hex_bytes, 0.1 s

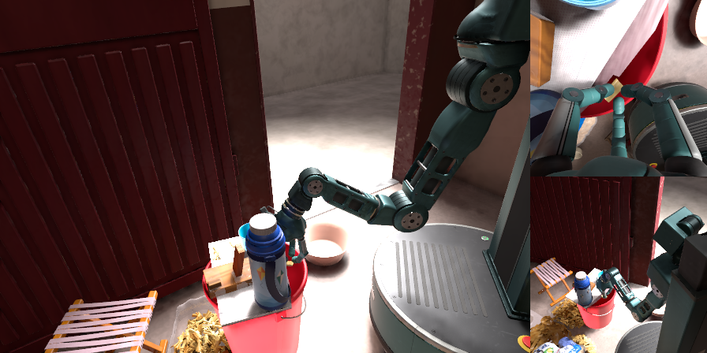R 14 626 691, 0 100 4, 96 -1 28, 12, tips 0 -17 151, 11 6 150, -12 7 150. Camera 979, -4 46 89, 100 9 0

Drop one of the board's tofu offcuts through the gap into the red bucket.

8037FE805800800800CAE8007EC80781C80F8057EC811807
